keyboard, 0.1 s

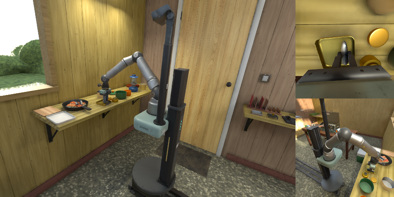R -376 504 1316, 0 100 0, 45 -1 89, 21. Base. Camera 523, 2 32 95, 100 -7 0

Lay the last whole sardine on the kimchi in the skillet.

> d1 r6 x1
